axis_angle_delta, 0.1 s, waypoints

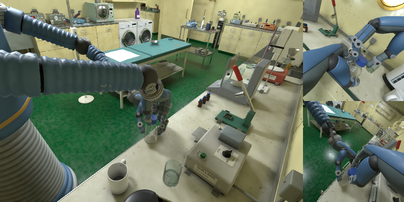R 870 -96 1035, 0 0 -100, 49 87 0, 37, tips 26 43 198, 38 107 200, 7 105 198, -22 102 194. L 870 -93 950, 0 -88 -47, -100 0 0, 61, tips 27 -31 198, 37 -117 199, 8 -119 199, -22 -113 193. Camera 801 -705 1541, 8 83 -56, 100 -5 6

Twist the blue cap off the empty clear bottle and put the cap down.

right position: 0.2 0.0 0.0; rotation: 0.34 0.41 -0.85 0.2; gripper: 2.2; thumb: 0.1 1.5 -0.3; index: -0.1 -1.2 -0.3; middle: 0.0 -0.2 -0.1; ring: 0.0 0.0 0.0
left position: 0.0 0.0 -0.2; rotation: -0.06 0.28 0.96 0.6; gripper: 4.6; thumb: 0.0 -2.6 -0.5; index: 0.0 1.5 -0.3; middle: -0.1 0.9 -0.2; ring: 0.1 0.3 -0.1
